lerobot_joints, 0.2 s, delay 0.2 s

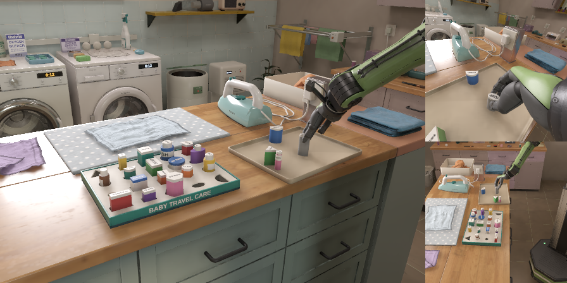R joints -37 51 91 -57 147, 243 -575 64, 39 -9 -91, -29 -96 -4, 12, tips 16 34 124, 23 61 125, 6 60 125, -10 40 64. Torso joints 928. Base. Camera 432 449 467, 8 -92 -39, -100 -9 2
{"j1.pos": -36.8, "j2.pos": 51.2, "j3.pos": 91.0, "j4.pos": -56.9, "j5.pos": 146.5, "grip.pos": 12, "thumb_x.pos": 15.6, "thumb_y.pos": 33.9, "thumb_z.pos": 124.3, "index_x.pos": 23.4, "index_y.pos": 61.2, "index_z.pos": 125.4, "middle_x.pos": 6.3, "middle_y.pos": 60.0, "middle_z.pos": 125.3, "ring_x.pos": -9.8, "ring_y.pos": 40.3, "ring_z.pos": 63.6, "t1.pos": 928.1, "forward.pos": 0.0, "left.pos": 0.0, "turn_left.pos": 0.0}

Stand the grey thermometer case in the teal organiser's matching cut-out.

{"j1.pos": -40.9, "j2.pos": 55.3, "j3.pos": 95.8, "j4.pos": -59.3, "j5.pos": 152.0, "grip.pos": 0, "thumb_x.pos": 16.3, "thumb_y.pos": 44.4, "thumb_z.pos": 121.4, "index_x.pos": 22.4, "index_y.pos": 55.2, "index_z.pos": 123.4, "middle_x.pos": 6.3, "middle_y.pos": 54.0, "middle_z.pos": 123.3, "ring_x.pos": -9.8, "ring_y.pos": 40.4, "ring_z.pos": 59.1, "t1.pos": 928.2, "forward.pos": 0.0, "left.pos": 0.0, "turn_left.pos": 0.0}
